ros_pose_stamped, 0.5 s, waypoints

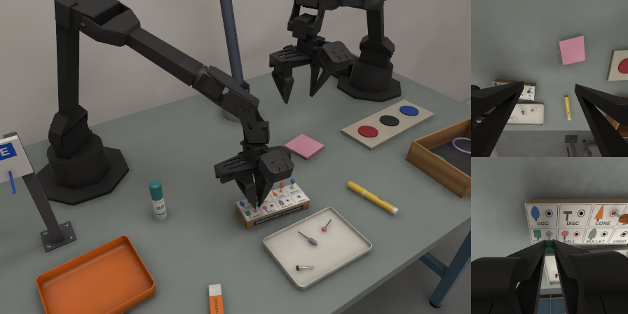R 397 -177 56, 25 -3 -97, 3 100 -2, 9. L 282 -3 200, 2 -1 -100, 1 100 -1, 66. Camera 842 -463 596, -69 37 -62, 48 88 -1
right_pose: {position: {x: 0.3967, y: -0.1771, z: 0.0558}, orientation: {x: 0.014, y: 0.992, z: -0.013, w: 0.127}}
right_gripper: {position: 0.0085}
left_pose: {position: {x: 0.2820, y: -0.0029, z: 0.2000}, orientation: {x: 0.004, y: 1.000, z: -0.004, w: 0.009}}
left_gripper: {position: 0.0660}

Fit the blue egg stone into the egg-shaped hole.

right_pose: {position: {x: 0.3957, y: -0.1777, z: 0.0513}, orientation: {x: 0.014, y: 0.992, z: -0.011, w: 0.127}}
right_gripper: {position: 0.0235}
left_pose: {position: {x: 0.2821, y: -0.0031, z: 0.2002}, orientation: {x: 0.004, y: 1.000, z: -0.004, w: 0.009}}
